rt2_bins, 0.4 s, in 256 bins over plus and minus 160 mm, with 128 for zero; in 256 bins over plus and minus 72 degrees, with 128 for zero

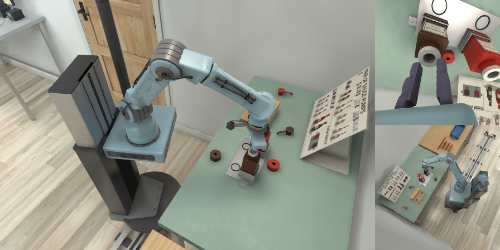R 554 -135 178, 0 0 -100, -16 99 0, 24. Base. Camera 434 -776 925, -14 68 -72, 99 15 -4

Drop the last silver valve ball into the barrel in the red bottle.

0 129 210 129 128 128 157 169 128 128 128
